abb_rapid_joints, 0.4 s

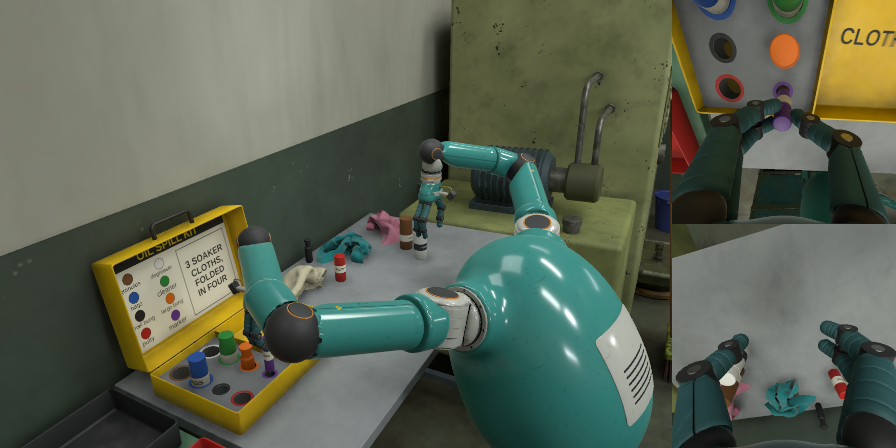R joints 119 88 -62 116 115 -104 -29, 417 -260 1033, 0 0 -100, 0 100 0, 79, tips 0 -49 146, 12 47 147, -12 47 147. L joints 117 105 -76 111 -71 96 -46, 430 391 982, 0 0 -100, 17 -98 0, 10, tips 0 15 145, 12 -11 146, -12 -14 147. Torso joints 383. Base. Camera -382 1005 1643, 64 -68 -37, -74 -67 -6
T_ROB_R: MoveAbsJ [119.1,88.2,-61.8,116.5,115.1,-104.2,-29.5], vmax, fine, tool0;
T_ROB_R: g_MoveTo 79.4;
T_ROB_R: Set_thumb [0.0,-49.2,146.1];
T_ROB_R: Set_index [11.5,47.3,146.9];
T_ROB_R: Set_middle [-11.5,47.3,146.9];
T_ROB_L: MoveAbsJ [116.6,105.0,-75.9,111.4,-71.2,95.6,-45.9], vmax, fine, tool0;
T_ROB_L: g_MoveTo 9.7;
T_ROB_L: Set_thumb [0.0,14.6,145.3];
T_ROB_L: Set_index [11.5,-10.6,146.4];
T_ROB_L: Set_middle [-11.5,-13.7,147.3];
Set_torso [383.2];
Set_base [0.0,0.0,0.0];

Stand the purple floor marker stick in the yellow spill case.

T_ROB_R: g_MoveTo 80.2;
T_ROB_R: Set_thumb [0.0,-49.9,146.0];
T_ROB_R: Set_index [11.5,48.3,146.9];
T_ROB_R: Set_middle [-11.5,48.3,146.9];
T_ROB_L: MoveAbsJ [116.2,104.8,-76.1,111.2,-71.4,95.3,-46.0], vmax, fine, tool0;
T_ROB_L: g_MoveTo 0.0;
T_ROB_L: Set_thumb [0.0,5.2,141.1];
T_ROB_L: Set_index [11.5,-3.9,143.8];
T_ROB_L: Set_middle [-11.5,-3.9,143.5];
